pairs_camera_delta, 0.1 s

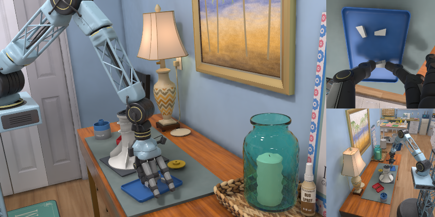R -59 275 1296, 8 96 26, 59 17 -79, 20, tips 0 -23 175, 30 113 167, 0 20 177, -30 105 172. Camera 1414, -8 -96 -26

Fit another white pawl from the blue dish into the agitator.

position x=+3 y=-37 z=+14 rotation rx=-0.3 ry=+0.2 rz=-0.1 grip=-14 thumb thumb_x=+0 thumb_y=+11 thumb_z=-4 index index_x=+0 index_y=-8 index_z=+5 middle middle_x=+0 middle_y=-15 middle_z=-5 ring ring_x=+0 ring_y=+3 ring_z=-3
